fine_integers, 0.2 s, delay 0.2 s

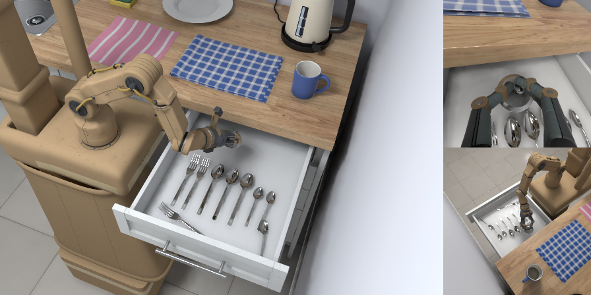R 401 168 123, 30 76 -57, 95 -23 19, 7, tips 0 -12 121, 10 4 120, -10 16 124. Camera 647 -599 1081, -21 58 -79, 93 36 2
40135,16802,12329,-18612,-16156,-11415,689,0,-1161,12110,967,358,12001,-967,1578,12369

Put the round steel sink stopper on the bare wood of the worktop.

46635,18576,19678,-19354,-15597,-11902,0,0,-117,11628,967,280,11966,-967,46,11829
